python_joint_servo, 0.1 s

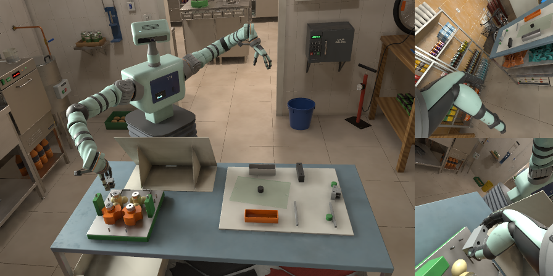R joints 67 90 -82 66 -104 135 -21, 347 -542 130, -1 1 -100, -76 66 1, 48, tips 13 7 105, 20 67 105, 6 68 105. L joints -30 92 62 111 123 -95 46, 359 471 330, 0 0 -100, -100 0 0, 81, tips 13 10 103, 18 -89 104, 3 -89 105. Torso joints 299. Base. Camera 1507 -942 1003, -65 55 -53, 68 73 -9
right.servo_j([1.168, 1.563, -1.432, 1.152, -1.818, 2.350, -0.359])
right.gripper.move(0.048)
right.move_thumb(0.013, 0.007, 0.105)
right.move_index(0.020, 0.067, 0.105)
right.move_middle(0.006, 0.068, 0.105)
left.servo_j([-0.524, 1.608, 1.075, 1.938, 2.152, -1.658, 0.799])
left.gripper.move(0.081)
left.move_thumb(0.013, 0.010, 0.103)
left.move_index(0.018, -0.089, 0.104)
left.move_middle(0.003, -0.089, 0.105)
torso.move(0.299)
base.move(0.000, 0.000, 0.000)

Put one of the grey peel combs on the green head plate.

right.servo_j([1.101, 1.567, -1.395, 1.134, -1.736, 2.280, -0.264])
right.gripper.move(0.033)
right.move_thumb(0.015, 0.037, 0.099)
right.move_index(0.019, 0.051, 0.103)
right.move_middle(0.006, 0.055, 0.101)
left.servo_j([-0.524, 1.609, 1.074, 1.937, 2.151, -1.658, 0.798])
